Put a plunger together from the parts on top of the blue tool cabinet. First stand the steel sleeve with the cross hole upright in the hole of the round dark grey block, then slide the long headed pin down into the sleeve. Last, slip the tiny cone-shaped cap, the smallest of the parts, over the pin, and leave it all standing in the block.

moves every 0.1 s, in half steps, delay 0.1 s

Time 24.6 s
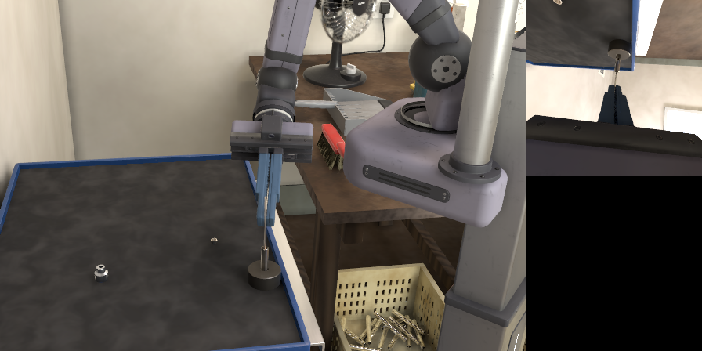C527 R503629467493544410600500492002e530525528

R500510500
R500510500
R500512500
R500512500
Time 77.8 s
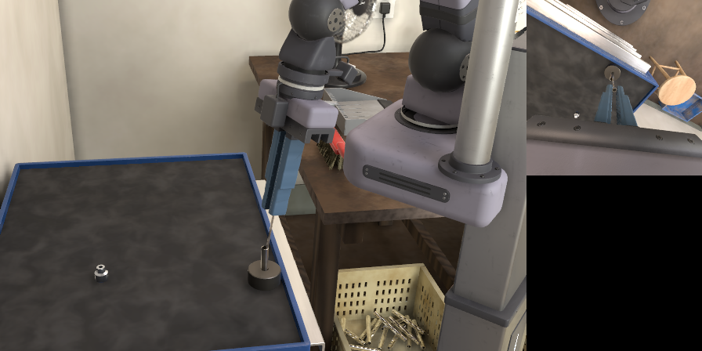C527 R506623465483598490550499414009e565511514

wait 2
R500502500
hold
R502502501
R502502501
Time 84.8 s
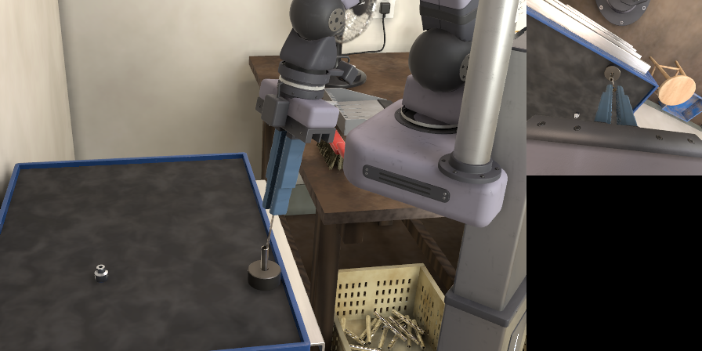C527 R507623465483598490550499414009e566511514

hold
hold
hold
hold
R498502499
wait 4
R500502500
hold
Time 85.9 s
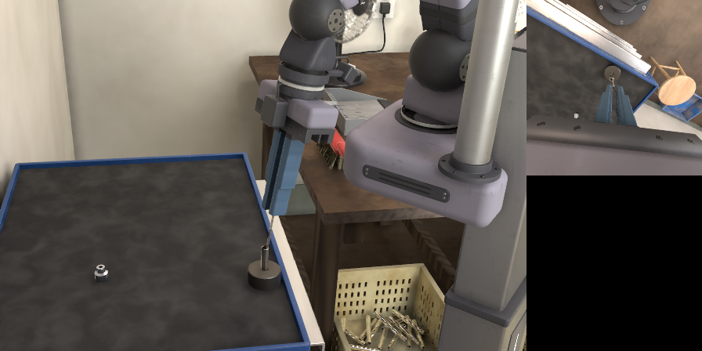C527 R507623465483598490550499414009e565511514

hold
R502502501
hold
R500500500
hold
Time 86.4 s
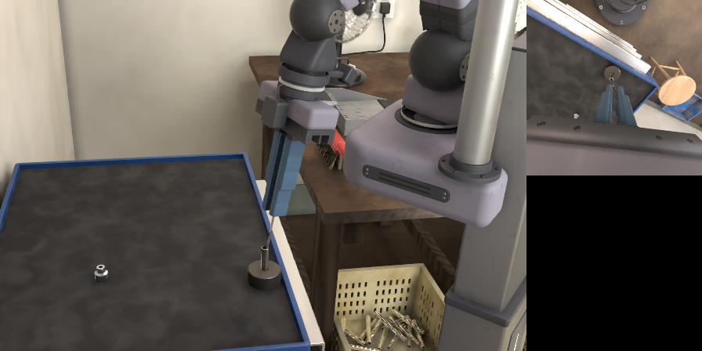C527 R507623465483598489550499414009e565511514

hold
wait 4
R501500498
hold
hold
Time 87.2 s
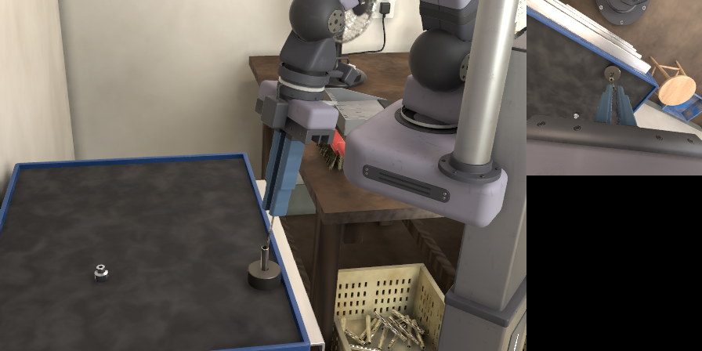C527 R507623465483598490550499414009e565511514

hold
R498500499
hold
hold
hold
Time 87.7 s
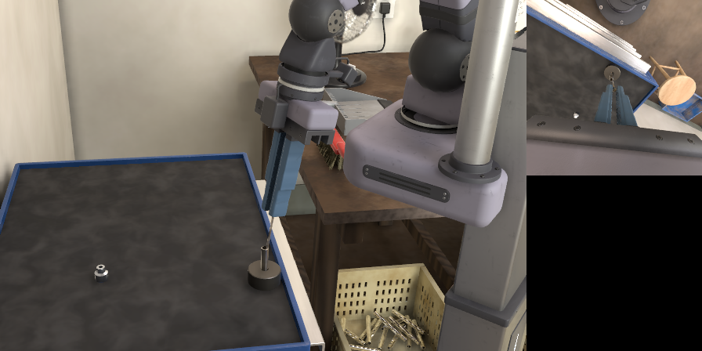C527 R507623465483598490550499414009e565511514

R500498500
hold
hold
hold
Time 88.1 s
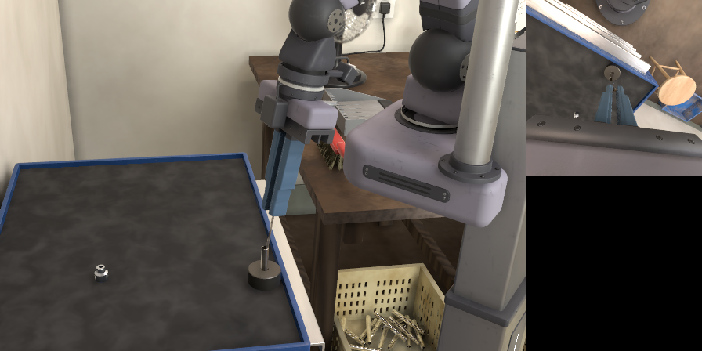C527 R507623465483598490550499414009e565511514

hold
R499500502
R499500504
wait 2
R500502500
R500504500
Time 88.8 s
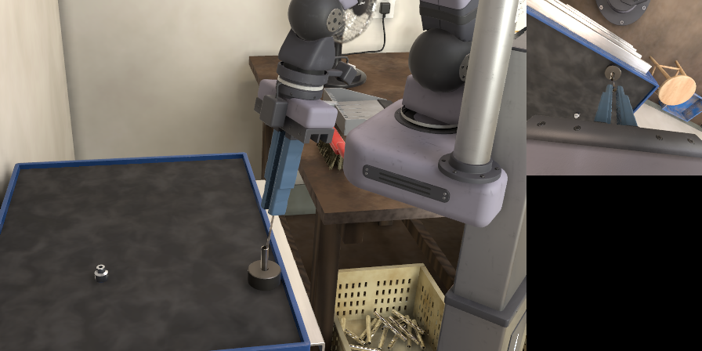C527 R506623465483598490550499414009e565511514

R500504500
hold
R500500500
hold
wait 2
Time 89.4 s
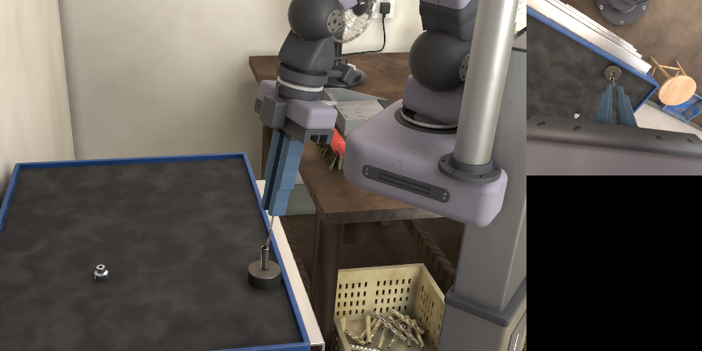C527 R506623465483598490550499414009e565511514

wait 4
R500502500501500498500
R500502500503500492500
R497502501504500489500
R496502501504500489500
R497502501506500489500
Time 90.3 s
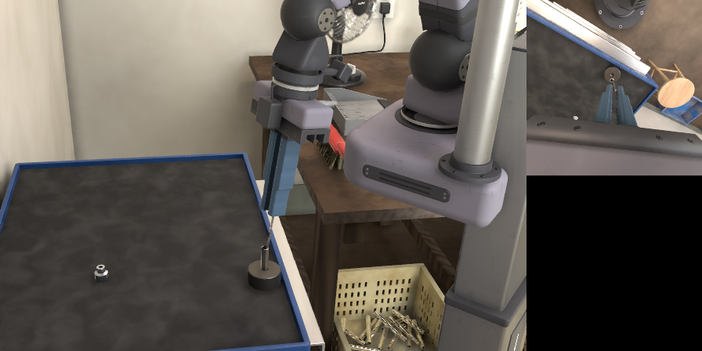C527 R506623465488599491550498414009e563511512

R499502502506500489500
R498502499504500489500
R498502499504500489500
R500502500505500491500
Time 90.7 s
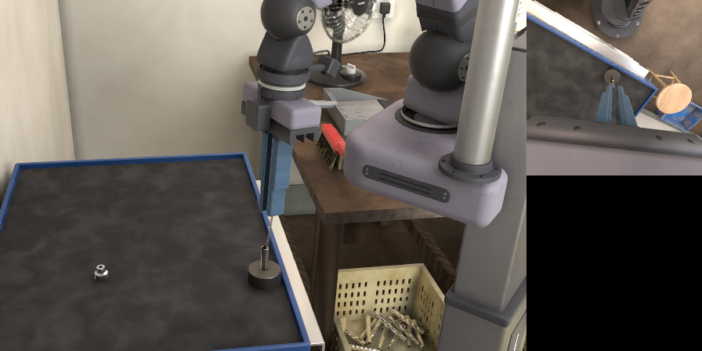C527 R506623465496600494550497414009e559513510

R500502500
hold
hold
R500502500501500498500
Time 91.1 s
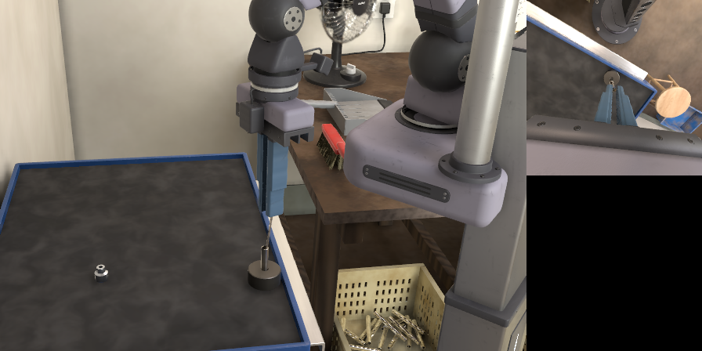C527 R506623465500600496550497413009e557514508

R500502500503500492500
R498502499504502489500
R498502499506502489500
R500502500506500489500
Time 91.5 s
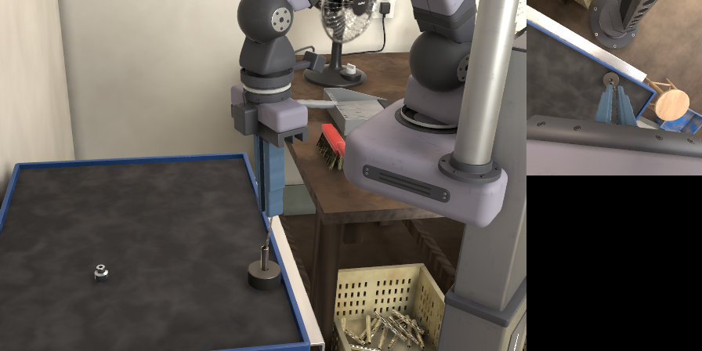C527 R506623465506600498549496413009e554515506

R500502500504500489500
R498502499504500489500
R497502501506500489500
R499502502505500491500
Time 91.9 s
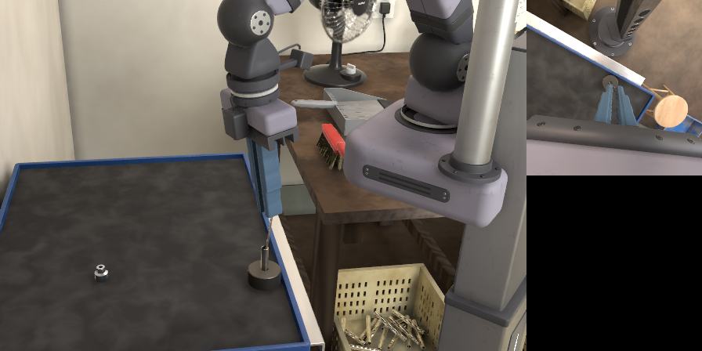C527 R506623465515599502549495413009e549517504

R500502500501500496500
hold
hold
R500502500
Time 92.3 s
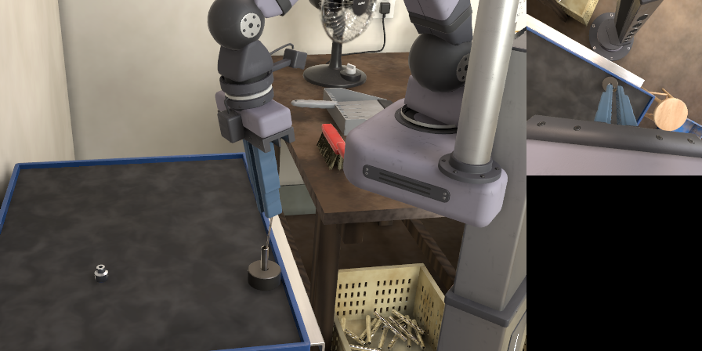C527 R506623465518598503549494413009e547518502

hold
R503502499
R504502499
hold
R503502499
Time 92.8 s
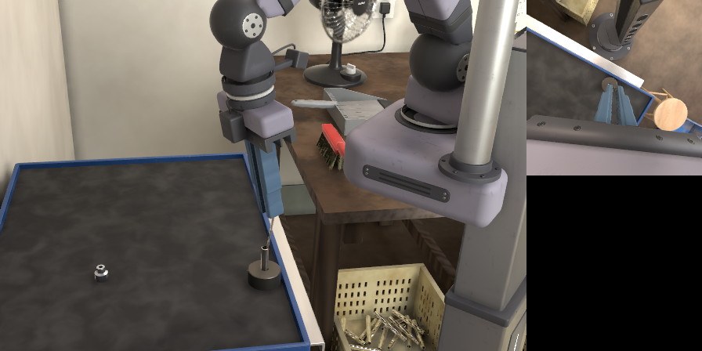C527 R506623465518598503549494413009e548518502

hold
hold
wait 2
R502500501
hold
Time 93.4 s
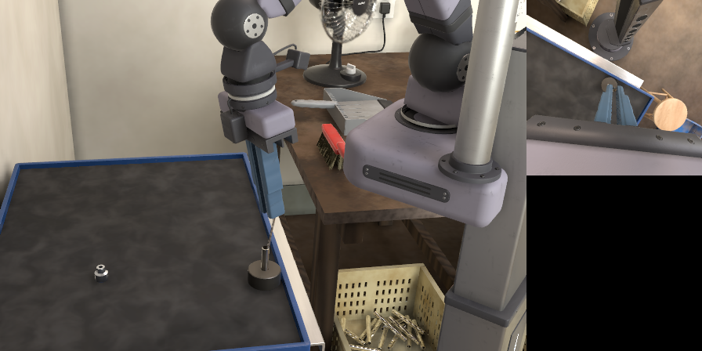C527 R507623465518598503549494413009e548518502

hold
R503502499
hold
hold
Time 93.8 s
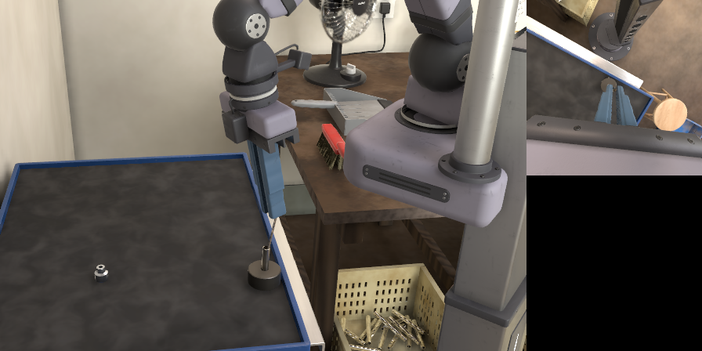C527 R507623465518598503549494413009e548518502

hold
R502500501
hold
R503500499
R503500499
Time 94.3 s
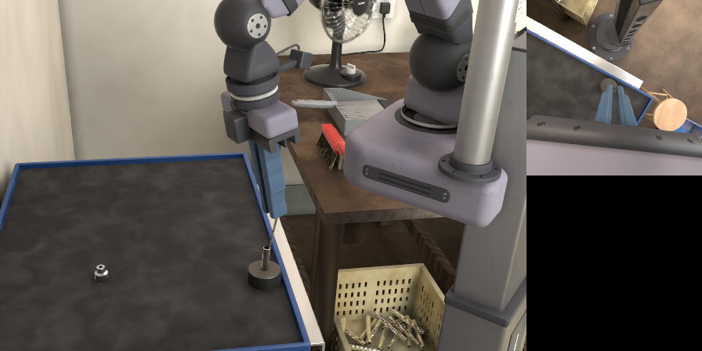C527 R507623465517598503549494413009e548518503

hold
hold
R502502501
hold
hold
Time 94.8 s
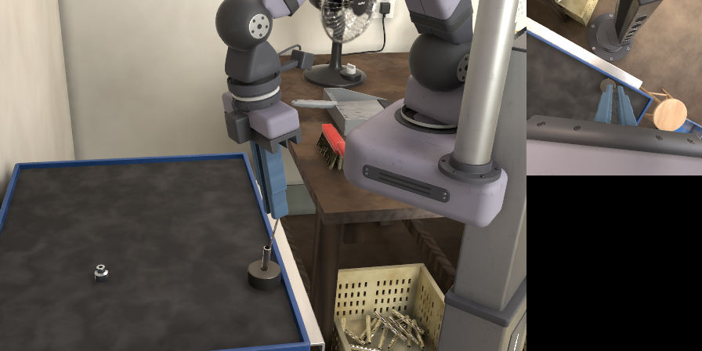C527 R508624465517598503549494413009e549518503

R503502499
hold
hold
hold
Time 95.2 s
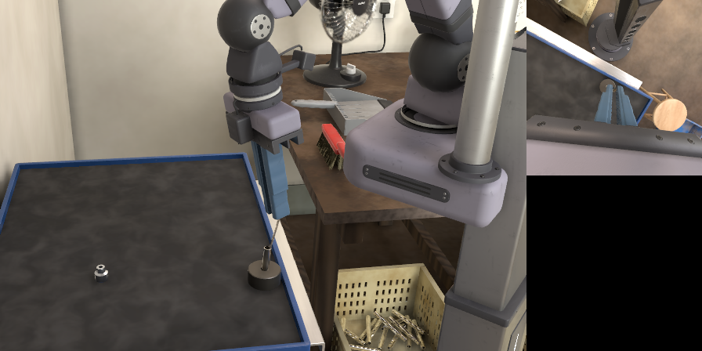C527 R508624464517598503549494413009e549518503

hold
R502500501
hold
R503500499
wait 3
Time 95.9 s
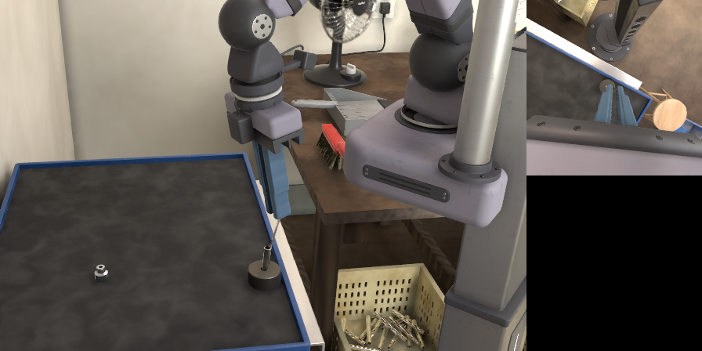C527 R509624464517598503549494413009e549518503

R502502501
hold
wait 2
R500500500501500503500
R501500498499500508500
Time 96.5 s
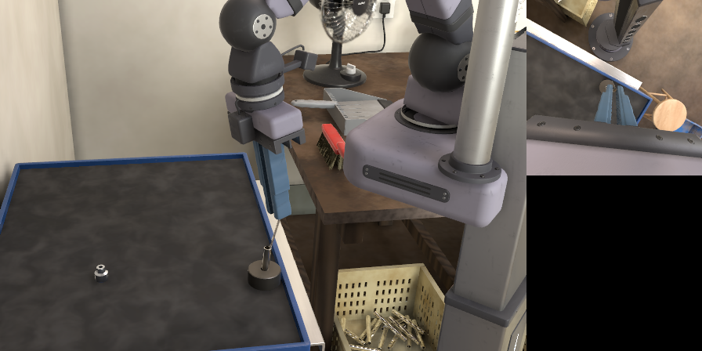C527 R509624464517598503549494413009e549517503

R503502499500500513500
R502502501499500515500
R500500500500500513500
R500500500500500513500
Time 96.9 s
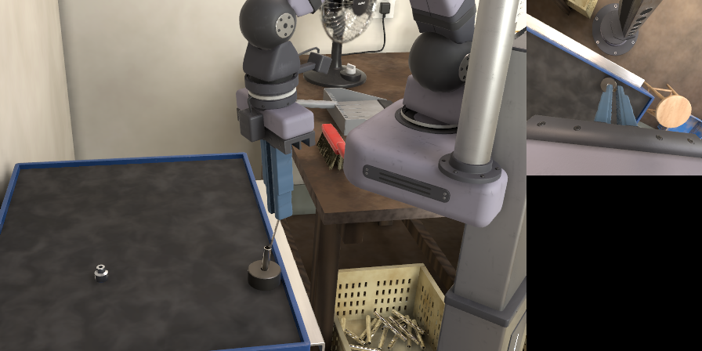C527 R509624464509600503549498413009e553516504

R500500500500500513500
R500500500500498513500
R500500500501498511500
hold
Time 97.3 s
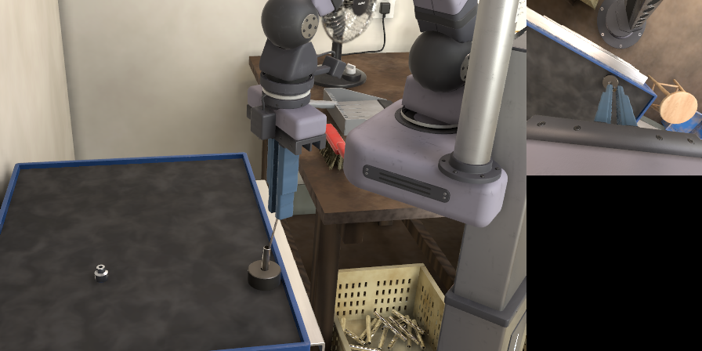C527 R509624464498600503550504413009e557514506

hold
hold
R500492500
R498482499
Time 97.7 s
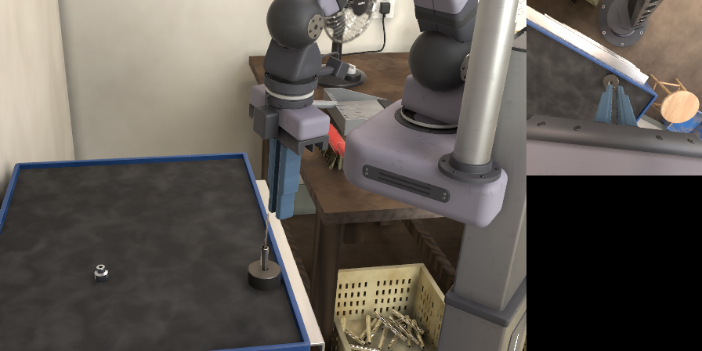C527 R509624464497600504550505413009e558514507

R491480501499500497500
R486484504499500496500
R482486502497500495500
R482486502497500495500
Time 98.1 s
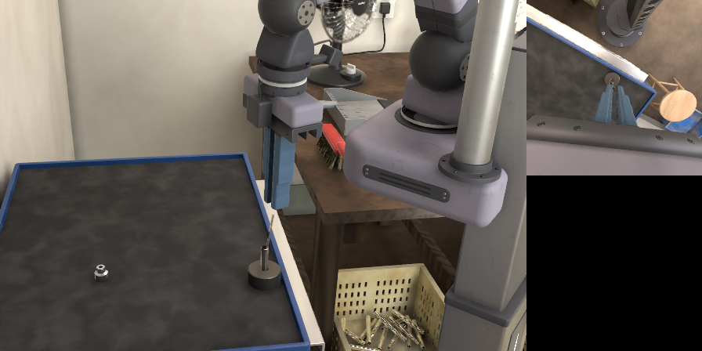C527 R507619465499600503550503413009e558513507

R484486503497500495500
R484488503
R491494501499500497500
R496500499
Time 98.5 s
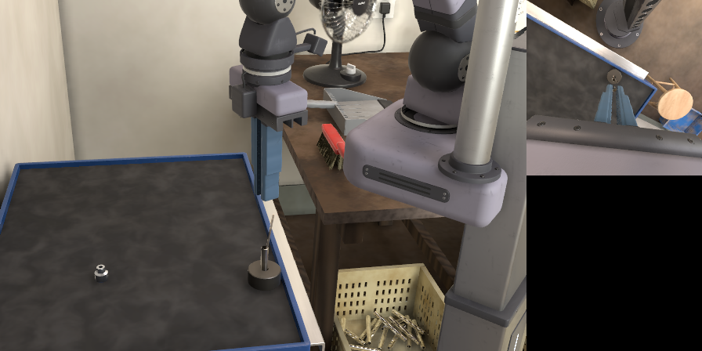C527 R504617465502600501550500413009e556514507

hold
R500502500
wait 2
R505508497
R510516495
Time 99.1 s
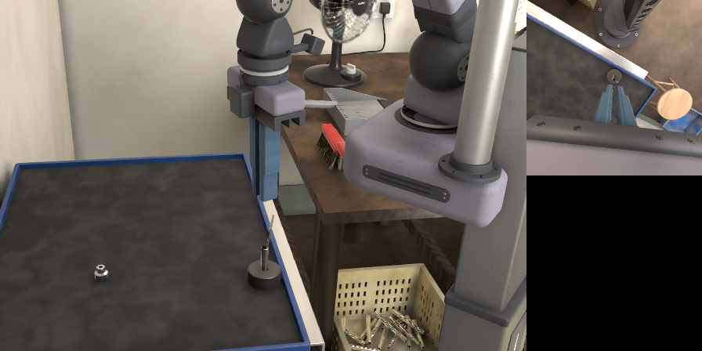C527 R504617465503600501550499413009e556514507

R510516495
R508514496
R504512499
R502508501
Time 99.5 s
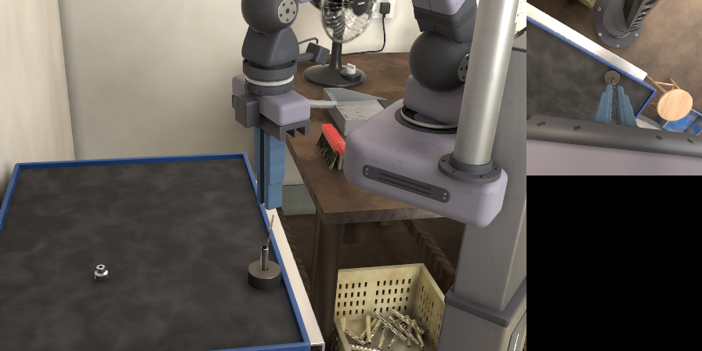C527 R505620464503600501550499413009e555514506

hold
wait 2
R500500500
R502502501
R503504503
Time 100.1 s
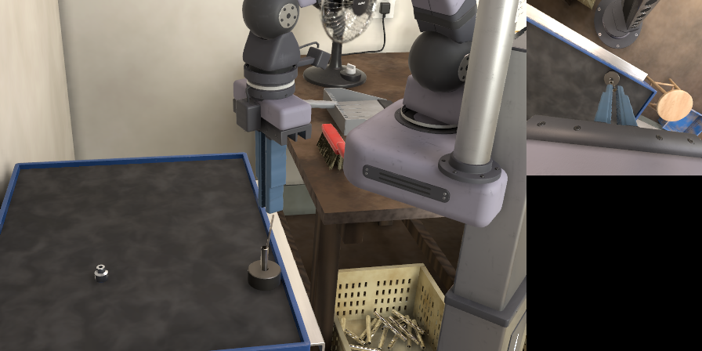C527 R506621464503600501550499413009e555514506

hold
R502504501
hold
R500504500
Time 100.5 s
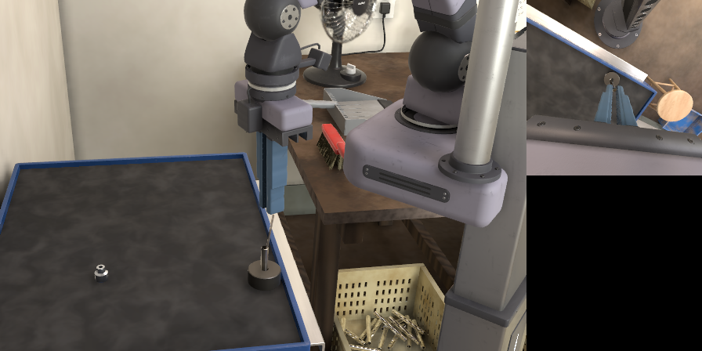C527 R506622465503600501550499413009e555514506

R500504500
hold
hold
hold
